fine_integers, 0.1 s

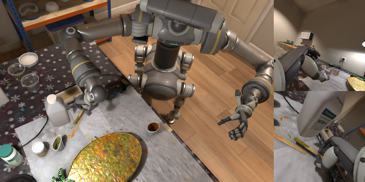R 644 -395 16, 0 0 -100, -28 -96 0, 0, tips 14 29 90, 16 47 91, 5 36 57, -8 34 51, -17 33 47. L 719 232 185, 48 -83 -28, -81 -30 -50, 61, tips 13 -2 104, 18 -76 105, 3 -76 105, -10 -77 102, -23 -77 91. Camera 1160 -111 911, -61 -4 -79, -15 99 7
64394,-39470,1586,-31075,4428,38,19,1424,2889,9024,1599,4710,9132,526,3625,5673,-819,3376,5135,-1724,3314,4650,71891,23170,18471,16108,-16487,16771,6132,1256,-231,10423,1781,-7633,10533,347,-7614,10518,-1049,-7675,10214,-2280,-7718,9092

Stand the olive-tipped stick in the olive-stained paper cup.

64396,-39460,3121,-31079,4417,61,0,1512,3576,8689,1667,4118,8797,524,3626,5471,-824,3381,4993,-1727,3318,4494,71929,23171,18386,16113,-16482,16761,6165,1257,-247,10422,1778,-7651,10531,351,-7631,10519,-1045,-7693,10213,-2309,-7837,9046
